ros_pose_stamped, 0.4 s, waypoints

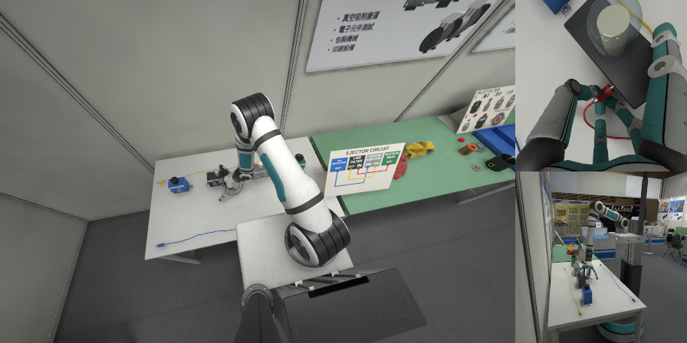R 496 265 47, 22 52 -83, -5 -84 -54, 9, tips 0 -14 144, 101 -34 138, 5 11 144, -8 9 144, -89 -29 145. Base. Camera 8 174 976, 50 -11 -86, -21 -98 0
pose: {position: {x: 0.4963, y: 0.2645, z: 0.0474}, orientation: {x: -0.954, y: 0.056, z: -0.100, w: 0.276}}
gripper: {position: 0.0093}
thumb: {thumb_x: 0.0000, thumb_y: -0.0139, thumb_z: 0.1440}
index: {index_x: 0.1014, index_y: -0.0337, index_z: 0.1383}
middle: {middle_x: 0.0053, middle_y: 0.0108, middle_z: 0.1444}
ring: {ring_x: -0.0083, ring_y: 0.0088, ring_z: 0.1438}
little: {little_x: -0.0894, little_y: -0.0287, little_z: 0.1452}
base: {forward: 0.0000, left: 0.0000, turn_left: 0.000}

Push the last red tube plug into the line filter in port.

pose: {position: {x: 0.4963, y: 0.2639, z: 0.0441}, orientation: {x: -0.955, y: 0.058, z: -0.098, w: 0.274}}
gripper: {position: 0.0279}
thumb: {thumb_x: 0.0000, thumb_y: -0.0224, thumb_z: 0.1465}
index: {index_x: 0.1132, index_y: -0.0364, index_z: 0.1290}
middle: {middle_x: 0.0136, middle_y: 0.0180, middle_z: 0.1465}
ring: {ring_x: -0.0129, ring_y: 0.0186, ring_z: 0.1470}
little: {little_x: -0.1116, little_y: -0.0363, little_z: 0.1301}
